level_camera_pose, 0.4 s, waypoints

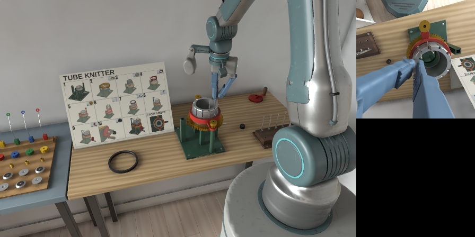R 130 506 818, 1 100 2, -96 0 27, 4. Base. Camera 727, -2 60 80, 100 3 0
R532627454501600502404500527004 B500500500

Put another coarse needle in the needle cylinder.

R533635455501600503403500525000
